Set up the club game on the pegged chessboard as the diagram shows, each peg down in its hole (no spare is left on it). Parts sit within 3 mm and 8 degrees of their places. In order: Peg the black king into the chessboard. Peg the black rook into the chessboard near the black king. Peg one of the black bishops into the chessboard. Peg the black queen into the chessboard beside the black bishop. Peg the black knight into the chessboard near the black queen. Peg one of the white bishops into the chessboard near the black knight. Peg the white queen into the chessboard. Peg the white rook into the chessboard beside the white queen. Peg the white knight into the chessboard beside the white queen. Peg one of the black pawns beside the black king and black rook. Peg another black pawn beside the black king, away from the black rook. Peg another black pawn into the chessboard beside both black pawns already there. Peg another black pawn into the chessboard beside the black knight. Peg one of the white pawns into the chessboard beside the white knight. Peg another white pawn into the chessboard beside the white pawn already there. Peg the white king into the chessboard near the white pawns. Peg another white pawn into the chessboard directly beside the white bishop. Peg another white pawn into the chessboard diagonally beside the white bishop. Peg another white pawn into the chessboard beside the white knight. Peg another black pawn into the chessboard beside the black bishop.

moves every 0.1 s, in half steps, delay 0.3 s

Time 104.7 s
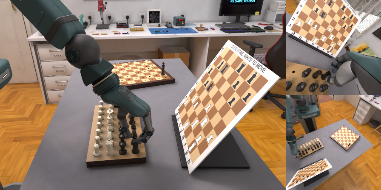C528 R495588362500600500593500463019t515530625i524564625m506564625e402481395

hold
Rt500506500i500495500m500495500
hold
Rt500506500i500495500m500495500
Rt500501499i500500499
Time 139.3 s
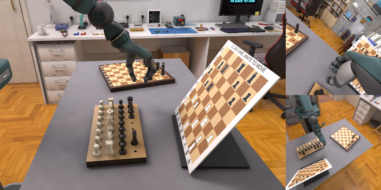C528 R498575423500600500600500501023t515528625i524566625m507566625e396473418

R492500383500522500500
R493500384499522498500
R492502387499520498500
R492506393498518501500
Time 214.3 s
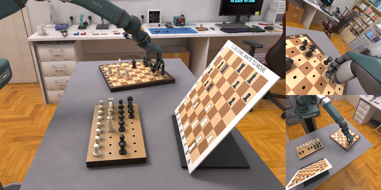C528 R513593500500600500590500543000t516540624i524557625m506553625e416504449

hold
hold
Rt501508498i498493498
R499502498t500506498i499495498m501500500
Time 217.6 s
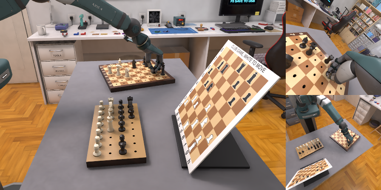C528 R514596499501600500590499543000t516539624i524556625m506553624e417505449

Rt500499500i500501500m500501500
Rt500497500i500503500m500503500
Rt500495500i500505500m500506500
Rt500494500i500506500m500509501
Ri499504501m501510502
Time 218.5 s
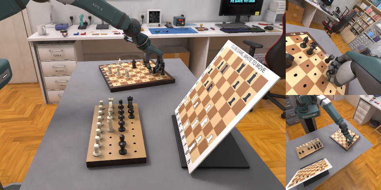C528 R513596499500600500590500543015t515533624i524563625m506562625e417505449

R500476503
R500460500
R499436496
R497422485500502500500t500499501i500499500
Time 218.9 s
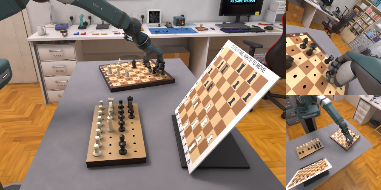C528 R514595500500600500590500543016t515532624i523563626m506563625e417505449

R490432453500506500500t500502499i500497499m500498499
R483452418500510500500t500501500i500498500m500498500
R479470399500512500500t500503499i500498499
R477484396498514501500t500506499i500497499m500498499
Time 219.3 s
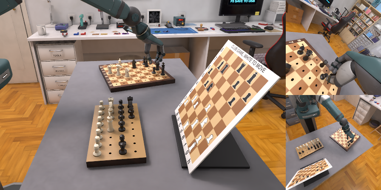C528 R513583499500600500591500542016t515531624i523563626m506562625e414499447

R478494395498516501500t500500501i501500500m500500501
R479498392500516500500t500499500i500499500m500499500
R480498391500516500500t500497501i500502501m500501501
R479498389498518501500
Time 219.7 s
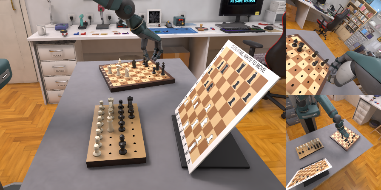C528 R509576482501600500593499536011t515534623i523560625m506561625e407486438

R479500389500518503500m500501500
R479500389498518501500
R478500390498518501500
R479500392500518500500
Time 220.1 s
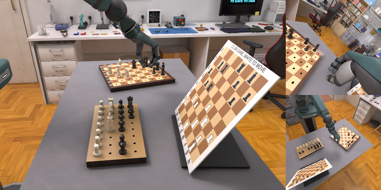C528 R504575457501600500597499523012t515533624i524560625m506561626e402479429

R479500389500520500500
R479500389500520500500
R478500390498520501500
R478500390498520501500
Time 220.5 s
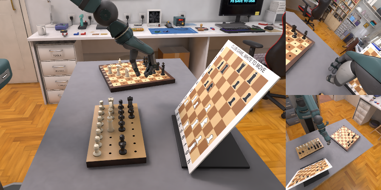C528 R499575435500600500600500509013t515533624i524561626m506561625e397474421

R478500388498520501500
R478500388500522500500
R476500389500522500500
R478500390500520500500
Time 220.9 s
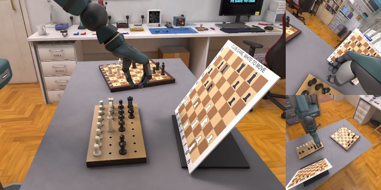C528 R494575412500600500600500494013t515533624i524561626m506561625e393472414

R479504392498520501500
R478506398498520501500
R481508415500516500500
R485510435500512500500
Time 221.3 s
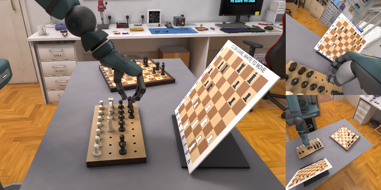C528 R490575392500600500598500480013t515533624i524561626m506561625e391471407

R491516460
R496520481500502500500
R500516493
hold
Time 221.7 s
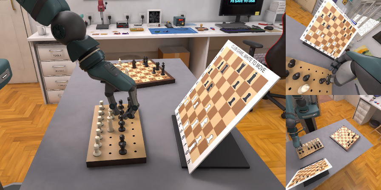C528 R486577373500600500595500467013t515533624i524561626m506561625e391471401

R499500498
hold
R500502500500500500500
R500512500
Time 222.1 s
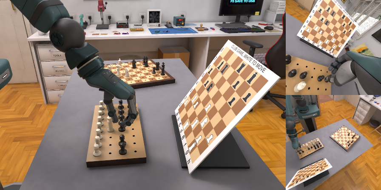C528 R486580370500600500594500465013t515533624i524561626m506561625e392473400

R501526502
R501538502
R501544502
R500538500
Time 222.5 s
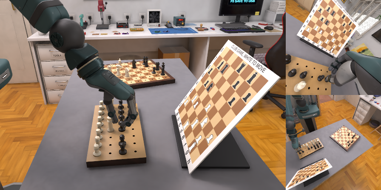C528 R485581370500600500594500465013t515533624i524561626m506561625e393473400

R498532501
R498524501
R500518500
R500510500
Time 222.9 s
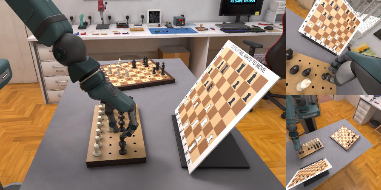C528 R486589370500600500594500465013t515533624i524561626m506561625e397476398

hold
hold
Rt500505500i500494500m500495500
hold
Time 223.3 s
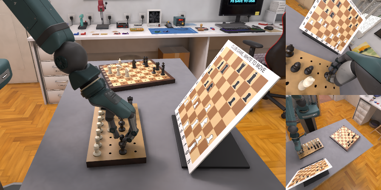C528 R486593370500600500594500465013t515533624i524561626m506561625e399478398

Rt500505500i500494500m500495500
Rt500500499i500499499m500495500
Rt500504499i499496499m500498499
Rt500506498
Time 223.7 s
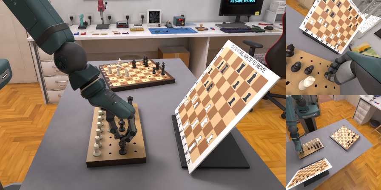C528 R485593370500600500594500465007t515535625i524557626m506557626e399478398

Rm500500499
Rm500499499
Rt501504499m500498499
hold
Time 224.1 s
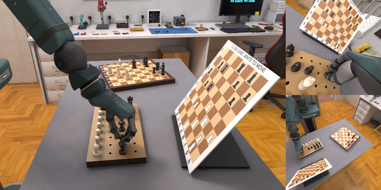C528 R485593370500600500594500465006t515535625i524556626m506556626e399478398

hold
R499490498
R499476498
R501462502
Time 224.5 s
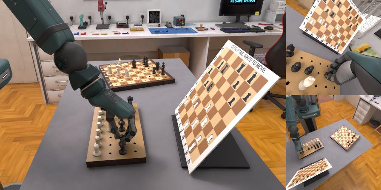C528 R485593370500600500594500465006t515536624i524556626m507557626e399478398

R503452508500498500500
R507440527500494500500
R515432548500490500500
R521440574500486500500
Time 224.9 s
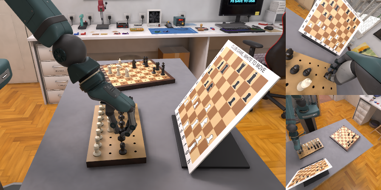C528 R486588370500600500594500466006t515536624i524556626m507557625e397476399

R526456590500482500500
R530474599500480500500
R530484604500480500500
R530494607500480500500
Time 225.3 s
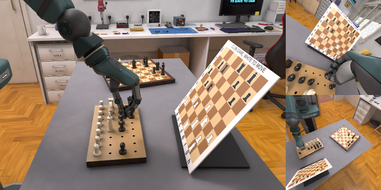C528 R489575382500600500596500474006t515536624i524556626m507557625e391471404

R531498608500480500500
R531500608500480500500
R531500608500480500500
R530500609502480499500
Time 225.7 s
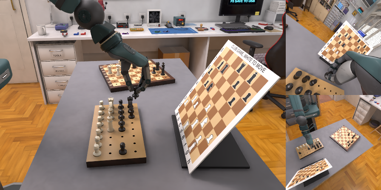C528 R495572403500600500599500489006t515536624i524556626m507557625e392471410

R530500609502482499500
R528500608500482500500
R528500608500482500500
R528500608502482499500
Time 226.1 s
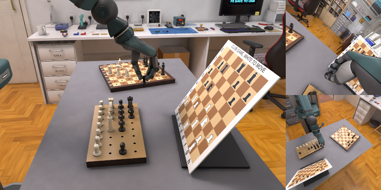C528 R502572425500600500600500504006t515536624i524556626m507557625e397474417

R528500608502484499500
R530502607500484500500
R530504607500484500500
R529512605502484499500
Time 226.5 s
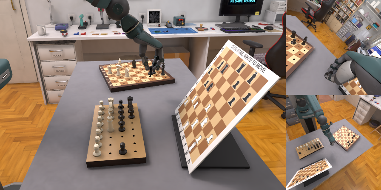C528 R508572447500600500599500517006t515536624i524556626m507557625e402478425

R528520603502486499500t502504499i499496498
R525534596502486499500
R521548584502488499500
R514556554
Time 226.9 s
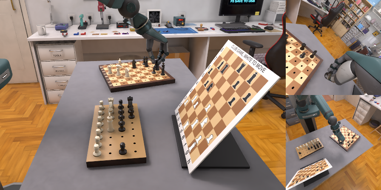C528 R515574469499600500596501528006t515536624i524556626m507557625e409486433

R507556527502496499500
R503544510
R500530503
R498516501
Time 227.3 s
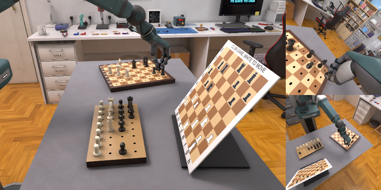C528 R519584484499600500594501534005t516536624i524556626m507556625e416498441

hold
hold
R499498498500500500500
hold
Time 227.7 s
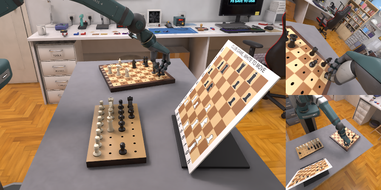C528 R519590485500600500594500535005t516536624i524556626m507556625e418502443

R502502499
R502504499
R502506499
R500508497
R499510498
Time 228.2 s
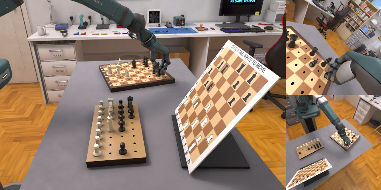C528 R519590485500600500594500535005t516536624i524556626m507556625e418502443

R500510500
R500506500
Ri500498499
R500504500
